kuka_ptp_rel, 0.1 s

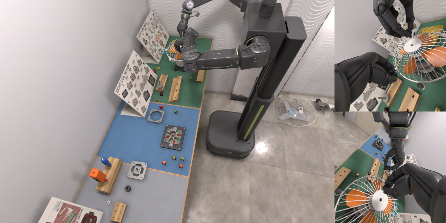R joints 87 63 -95 99 117 -54 -50, 499 -222 304, 1 5 -100, 27 96 5, 8, tips 12 27 105, 20 47 106, 6 48 105, -9 36 47, -18 35 43. L joints 81 10 -96 95 44 -66 70, 506 -112 264, 5 -2 -100, -89 45 -5, 7, tips 12 -29 105, 20 -49 105, 4 -47 105, -8 -35 47, -18 -35 42. Torso joints 861. Base. Camera 264 990 1127, 20 -54 -82, -97 -23 -9

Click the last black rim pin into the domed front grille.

R: PTP_REL {A1 0.13, A2 0.31, A3 -0.02, A4 0.59, A5 -0.20, A6 0.11, A7 0.31}
R: GRIP(0.0)
L: PTP_REL {A1 0.06, A2 0.13, A3 0.01, A4 0.53, A5 -0.17, A6 -0.29, A7 0.31}
L: GRIP(0.0)
SET_base({forward 19.1, left -2.3, turn_left -0.10})
